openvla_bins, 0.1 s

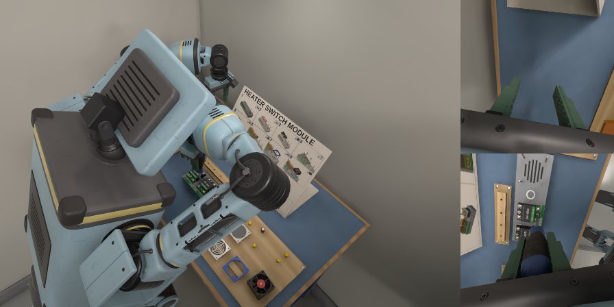R -101 30 979, -4 64 77, -48 66 -57, 29. L -47 -230 1300, -3 64 76, -85 38 -36, 51. Base. Camera 973, 4 -64 -76

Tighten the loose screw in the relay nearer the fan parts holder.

128 124 124 128 126 126 0 128 128 128 128 128 128 117 128 128 128
